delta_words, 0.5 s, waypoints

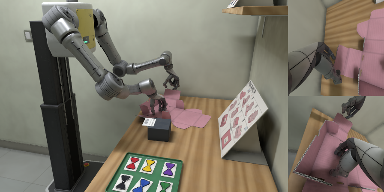R 80 612 1365, 1 100 0, 70 -1 72, 58, tips 13 14 134, 25 86 135, 6 89 135, -11 89 131. L 182 527 1573, -35 93 -9, -90 -36 -23, 27, tips 15 -21 122, 17 -80 123, 7 -47 80, -11 -44 72. Base. Camera 1430, 0 35 94, 100 1 0

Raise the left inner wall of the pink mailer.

R left 1 down 19 near 3 cw 1 close 14t502513499i501505500m499503502r500500500 L left 20 up 41 near 34 tipaway 0 close 1t500499500i501503500m500500500r500500500 B500500500
